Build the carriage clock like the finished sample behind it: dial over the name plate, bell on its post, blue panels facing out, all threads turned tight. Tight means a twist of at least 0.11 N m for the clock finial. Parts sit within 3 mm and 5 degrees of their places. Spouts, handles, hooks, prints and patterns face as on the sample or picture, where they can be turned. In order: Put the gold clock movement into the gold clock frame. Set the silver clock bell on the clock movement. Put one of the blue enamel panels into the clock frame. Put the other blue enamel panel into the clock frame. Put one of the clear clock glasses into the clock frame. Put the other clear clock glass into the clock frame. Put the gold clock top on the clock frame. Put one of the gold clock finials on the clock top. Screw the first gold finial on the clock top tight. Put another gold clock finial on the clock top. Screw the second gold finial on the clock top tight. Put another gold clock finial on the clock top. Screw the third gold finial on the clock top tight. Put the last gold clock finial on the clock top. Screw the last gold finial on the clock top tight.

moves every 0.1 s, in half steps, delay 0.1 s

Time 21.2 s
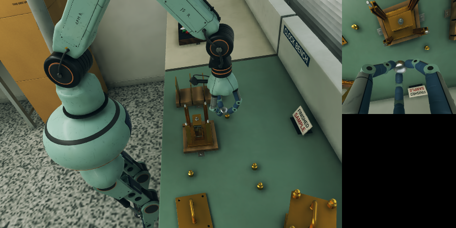C543 R515650407501600500577499564026t500482646i520512646m482511646e455525418

R409486531499528503500
R421504527501524502500
R445518517501518502500
R473526509501510502500
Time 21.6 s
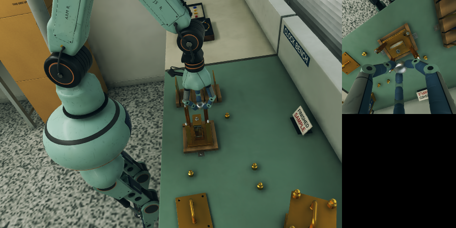C543 R498650412500600500587500550026t500482646i520512646m482511646e446518421

R489524504
R497516502
hold
R500502500
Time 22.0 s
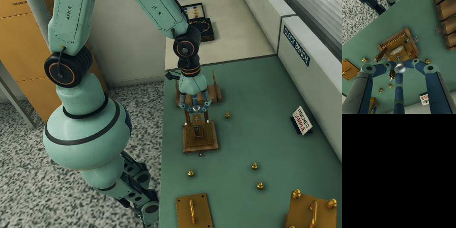C543 R497653413500600500588500548026t500482646i520512646m482511646e448520421

hold
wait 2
R499512498
R496524498
R496530498
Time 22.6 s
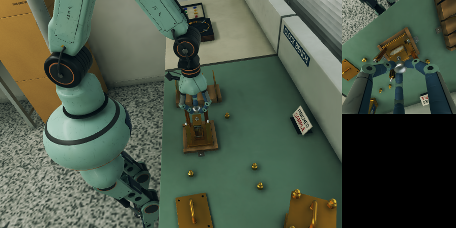C543 R496655413499600500587500548026t500482646i520512646m482511646e450521420

R499530498499500498500
R499530498
R500526500
R500518500
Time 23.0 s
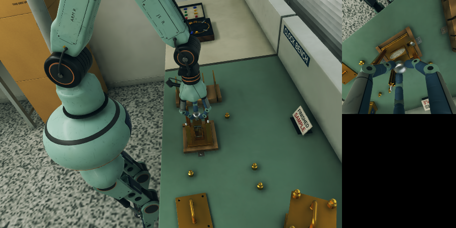C543 R496662412500600500587500548026t500482646i520512646m482511646e454524420

R500510500
R500506500
hold
hold
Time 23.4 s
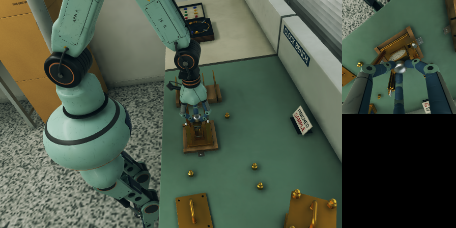C543 R496664412500600500587500548026t500482646i520512646m482511646e455525420

hold
Rt500510496m514492493
hold
hold
R500500500
hold
hold
hold
R500500500
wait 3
Rt500507497i491495496m510494495
Rt500502499i497498499m503498499
Rt500499500i501501500m499501500
Rt500497500i503502500m497502500
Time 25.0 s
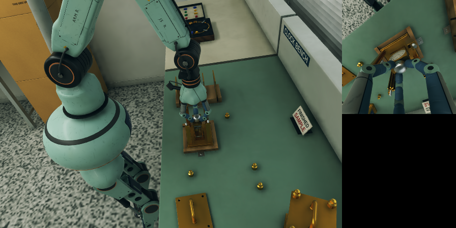C543 R496663412500600500587500548028t500481647i521512646m481511646e455525420

Rt500494500i504503500m496503500
Rt500491500i506503500m494503500
Rt500493500i503501500m497502500
Rt500497500i500499500
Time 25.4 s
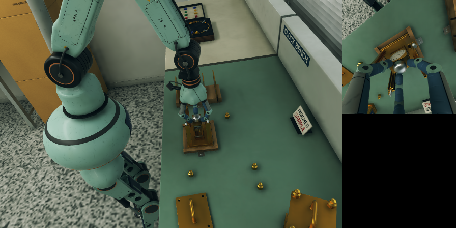C543 R496663412500600500587500548041t500472647i526515646m476514646e455525420

R500496500i498499500
R500480500
R501462502
R502448512500504500500
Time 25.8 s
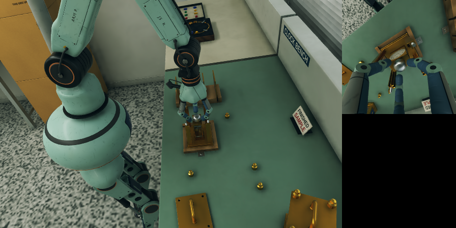C543 R496659412500600500587500548040t500472647i524514646m476515646e452522420

R506442531500508500500
R511452560500514500500
R517466587500520500500
R521482601501524502500
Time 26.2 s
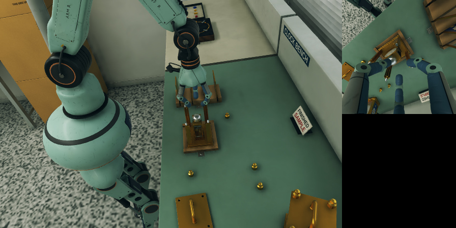C543 R498649424500600500592500539040t500472647i524514646m476515646e445518426

R524492606500526500500
R523502609500526500500
R522508607500526500500
R521512610503526501500
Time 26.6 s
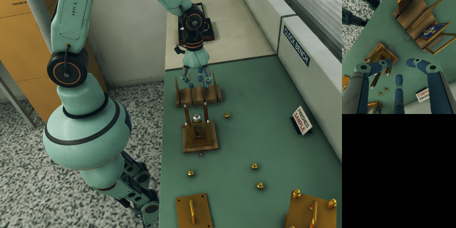C543 R503649448500600499598500521040t500472647i524514646m476515646e448520436

R521516605502526499500
R520518595502524499500
R516520581502520499500
R510520554502514499500
